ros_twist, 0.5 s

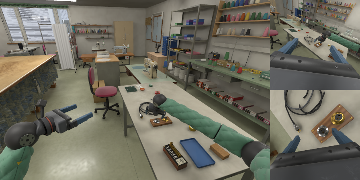R 962 -283 83, 50 -3 -87, -36 -92 -17, 110. L 682 145 344, 70 -71 -7, -71 -70 3, 110. Camera 154 -15 672, 90 -14 -42, -15 -99 0

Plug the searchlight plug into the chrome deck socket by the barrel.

right_twist: {linear: {x: 0.105, y: 0.104, z: 0.002}, angular: {x: -0.23, y: 0.03, z: 0.60}}
right_gripper: {position: 0.055}
left_twist: {linear: {x: 0.001, y: 0.000, z: 0.000}, angular: {x: 0.00, y: 0.00, z: 0.00}}
left_gripper: {position: 0.110}
